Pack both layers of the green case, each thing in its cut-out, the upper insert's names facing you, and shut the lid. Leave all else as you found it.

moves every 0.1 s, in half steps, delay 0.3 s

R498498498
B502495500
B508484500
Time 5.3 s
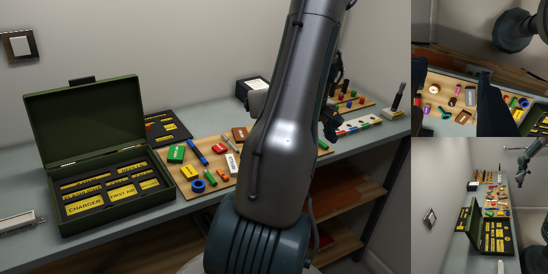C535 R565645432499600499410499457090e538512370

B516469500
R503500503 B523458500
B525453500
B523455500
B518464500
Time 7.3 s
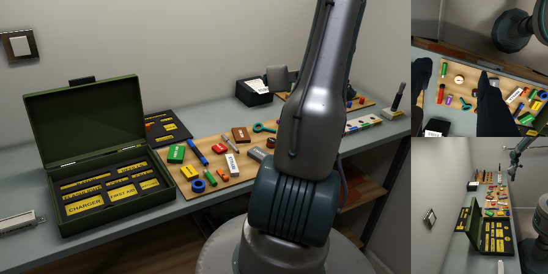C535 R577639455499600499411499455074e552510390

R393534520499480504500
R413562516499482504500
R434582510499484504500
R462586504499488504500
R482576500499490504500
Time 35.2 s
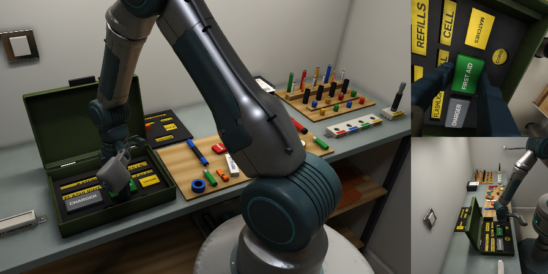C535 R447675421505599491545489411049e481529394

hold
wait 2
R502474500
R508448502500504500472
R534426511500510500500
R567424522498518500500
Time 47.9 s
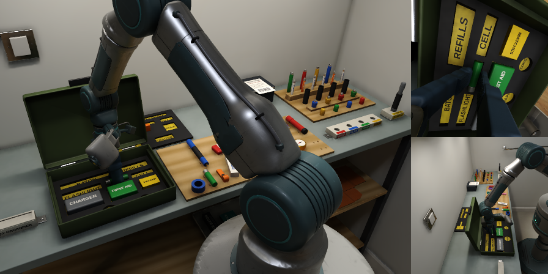C535 R439676436510598482544479413017e477540404

R531426507500524500500
R559420511502544500500
R588434519502560500500
R606458521502570500500
R611480524500572500500
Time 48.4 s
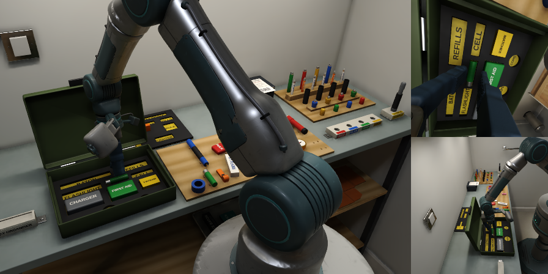C535 R442666437508598481535479409033e481534402

R610490523500574500500
R606496523502574500500
R604498520502574498500
R604498522502572498500
R604498522502572498500
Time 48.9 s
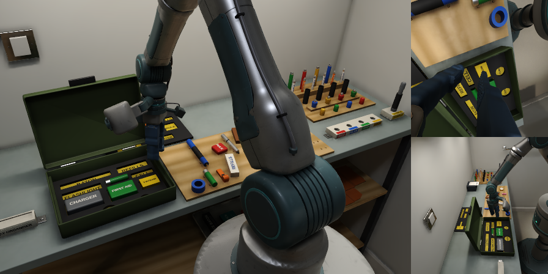C535 R468658443495598481476480405033e500522402

R606498523502574498500
R608498523503574497500
R613502524501572496500
R613510524501566496500
R602520522500554498500
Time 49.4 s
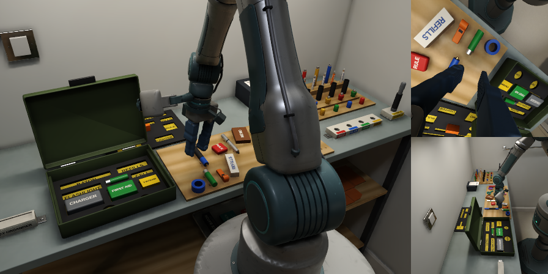C535 R494658449486598489423482439033e517518403

R579528515500542498500
R545534508501526496500
R516534501503514497500
R500520500
R498506498
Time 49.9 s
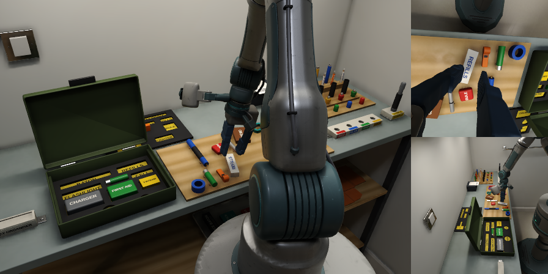C535 R518663455483598496403483483033e531518406

hold
hold
hold
hold
R498498498
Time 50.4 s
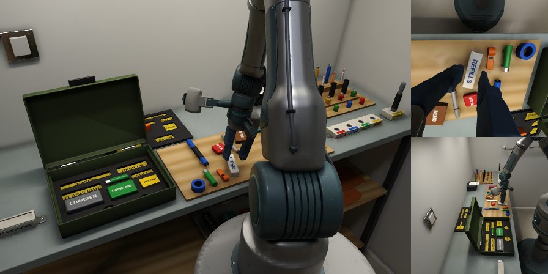C535 R519667455484599497402484486033e532520409

R497498497
hold
R497498497
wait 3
R498512498
R498526498
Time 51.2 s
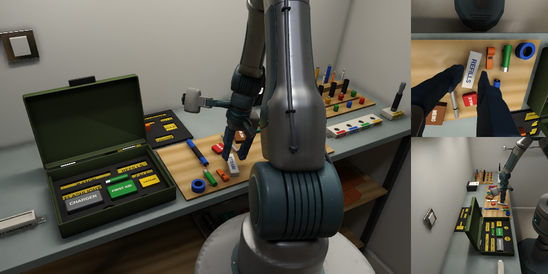C535 R518667455484599497402484486033e531520409

R500532498
R501526496
R503518497500500500500
R503512497
R502506498
R500504498
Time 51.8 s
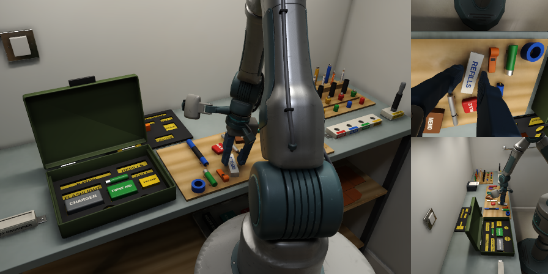C535 R518672455484599497402484486033e531524413

hold
hold
R498498498500500500491
hold
hold
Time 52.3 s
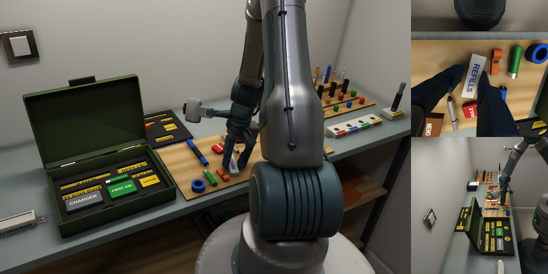C535 R519675455484599497402484486033e531525415

hold
R500496498500500500497
hold
hold
hold
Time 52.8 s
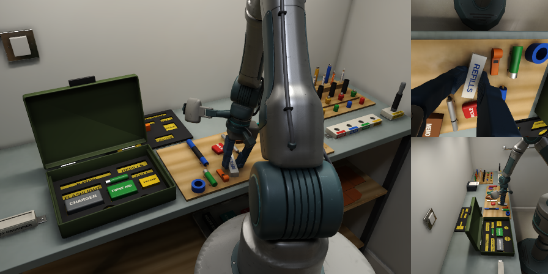C535 R519675455484599497402484486025e531525415

R499476496500498498500
R493454496500492498500
R470432496501472496500
R444428492502452492500
R420440493504436491500
R406462490504430491500
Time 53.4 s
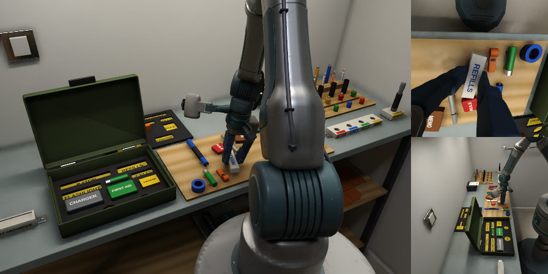C535 R518669455485599496403485482025e531523412

R406482492506428491500
R408492492506428493500
R411496493508428493500
R413496494507430495500
R413498494509430496500
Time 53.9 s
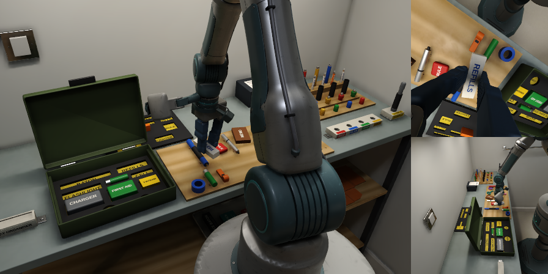C535 R498659453496600495427494432025e519517403

R411498493509430498500
R409498493511428498500
R407498494510428500500
R403502496510430502500
R403508494510434502500
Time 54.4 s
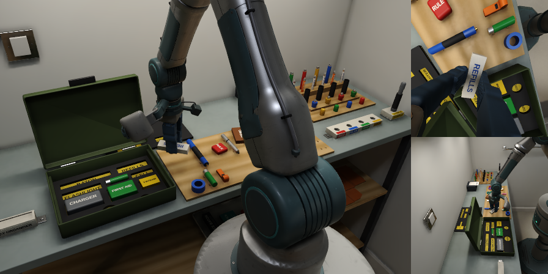C535 R476659452502600502481502402025e505519400

R411518495509442504500
R428528495507454504500
R458532497503472503500
R484532497502486502500
R500518500502494502500
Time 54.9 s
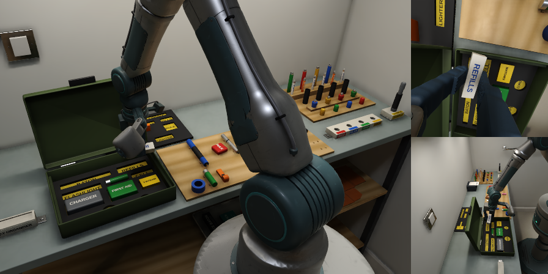C535 R452662451497599510537511408025e493523397

R504506499
hold
hold
hold
hold
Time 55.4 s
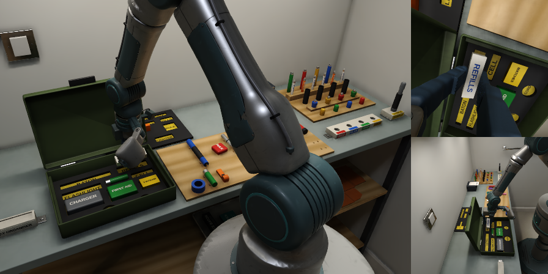C535 R448667450495599512546512412025e489527399

hold
R504496499
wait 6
R503512503
R503526505500502500500
R501532504
R500526502
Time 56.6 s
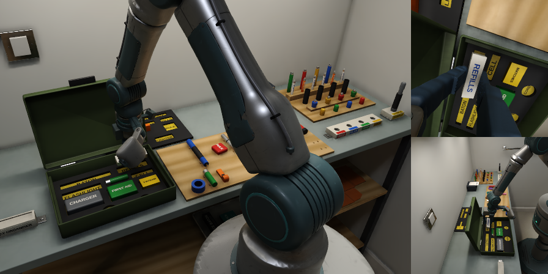C535 R449667450495599512546513412025e489527399

R502518500
R502514498
R502506498
R502502498502500500503
hold
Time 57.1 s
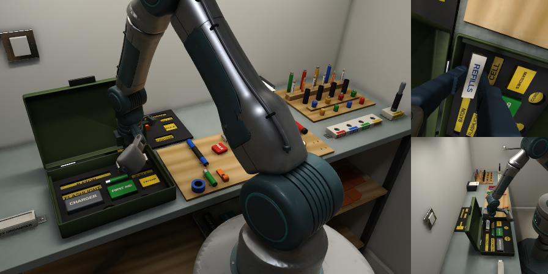C535 R448674452495599511545512412025e487531403

hold
hold
hold
hold
hold
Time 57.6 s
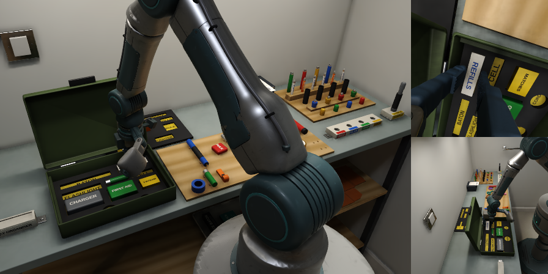C535 R449675452495599512545513412028e486532403

R502474498
R505448495500500500518
R526424485496508499500
R553420472492516498500
R585436457488526497500
R606462443487532495500
R620486436483536494500
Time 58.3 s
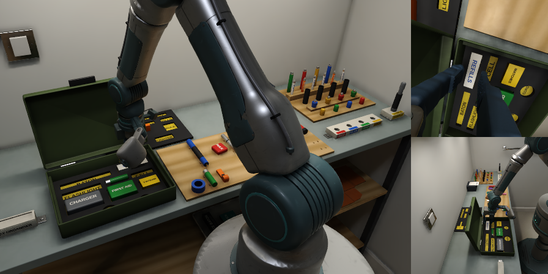C535 R451665450496599511542512410042e490526399

R623494434480538496500
R621502434482538498500
R616508437484536499500
R600520444486528497500
R579528456488522497500
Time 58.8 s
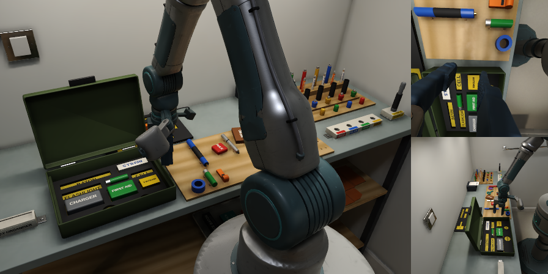C535 R478658436500600499515499401046e505515392

R547536473492514498500
R519536488
R503522497
R500508498
hold
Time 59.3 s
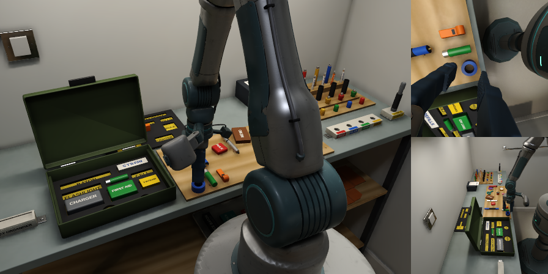C535 R497664426499599489495489401046e514513394

hold
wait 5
R498498498
hold
hold
hold
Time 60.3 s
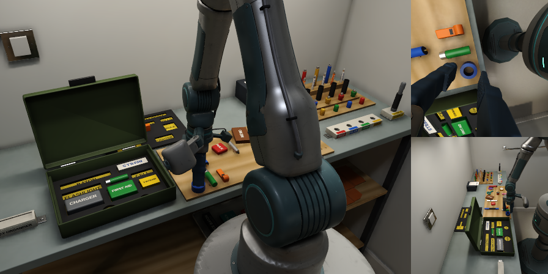C535 R497667425499599489495489401046e513515397

R500512498
R500526498
R498532498
R500526500
R500520500
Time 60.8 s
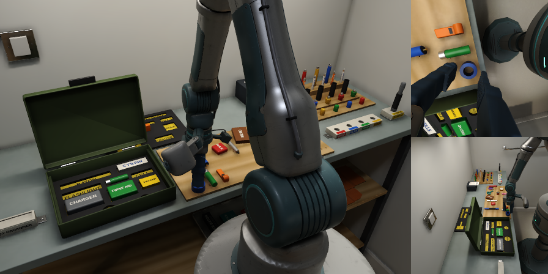C535 R497668425499599489495489401046e513515398

R502514502
R500508500
R500502500500500500500
hold
R500498500500500500491
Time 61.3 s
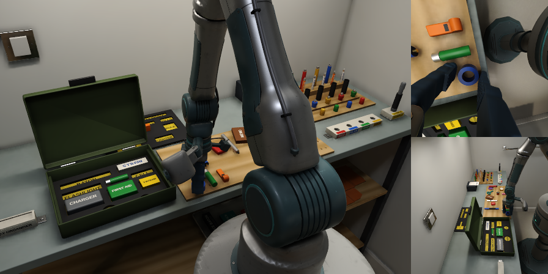C535 R497674426500599489495489401046e510520403

hold
hold
hold
hold
hold
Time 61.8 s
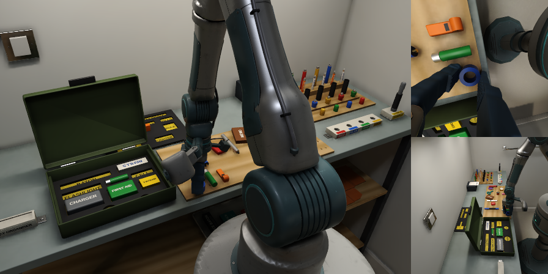C535 R497675426500599489495489401038e510520404

R501476496500502500500
R497450495500506500500
R476424489500514500500
R447418480500524500500
R414432471500532500500
R391454462500538500500
R378478458500544500500
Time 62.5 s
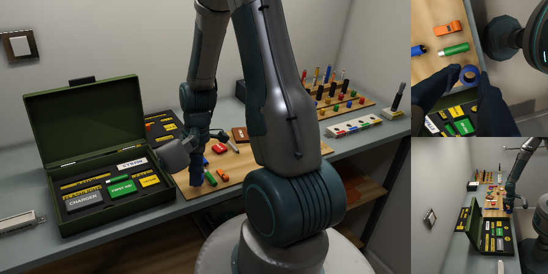C535 R494664425499599489488489401039e512515397

R374490457500546502500
R374498457500546502500
R374500457499544504500
R376506457499542504500
R382514458499540504500
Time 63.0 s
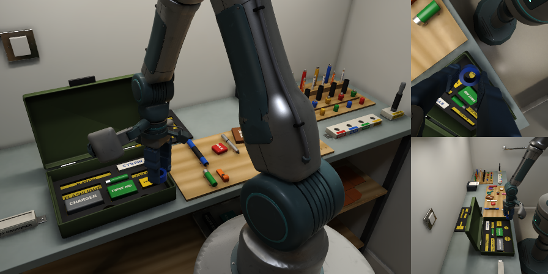C535 R466656416497600491455490411039e504511384

R405528467500532502500
R434540476500522502500
R466544487499512504500
R489540496499506504500
R502524500
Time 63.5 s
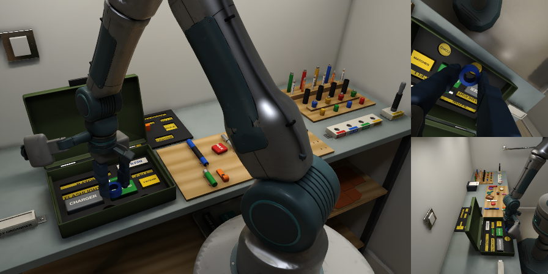C535 R438660406494600493429491431039e488516380

hold
hold
hold
hold
hold
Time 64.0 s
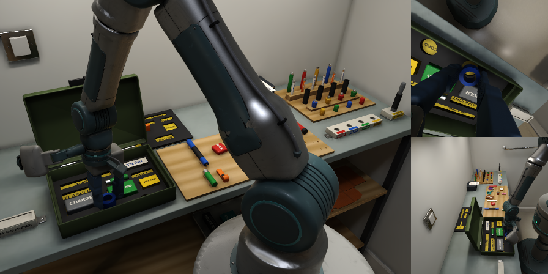C535 R435667405493599492426489434039e482521382

hold
R504498499
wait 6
R502514500
R502528500498500500500
R502534500
R502526502
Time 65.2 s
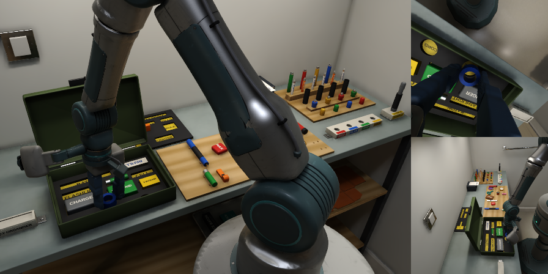C535 R436667405493599492426489434039e482521382

R502518500
R502514498
R502508498
R502502498500500500504
hold
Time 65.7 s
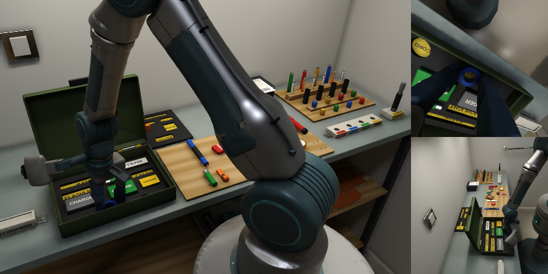C535 R436674406493599491426489434039e478526385

hold
hold
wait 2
R502474500
R506446501500496500482
R519420506500484502500
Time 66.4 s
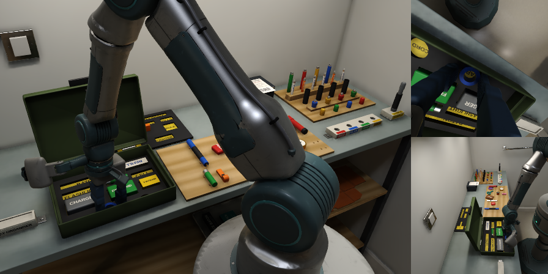C535 R436675406493599491426489434043e477527386

R538416514500466502500
R562436526498446502500
R576466535498430502500
R582488536496422501500
R578494535496422501500
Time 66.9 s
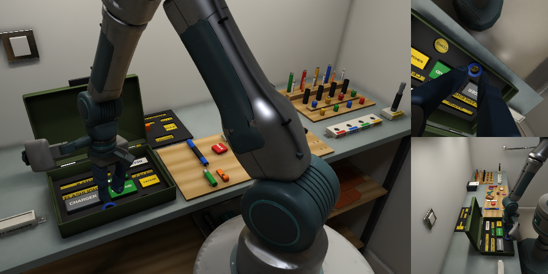C535 R440661408493599490437488423025e486519382

R575496530496422499500
R571498530497422497500
R569498529497420497500
R567500529495420497500
R567500529497422495500
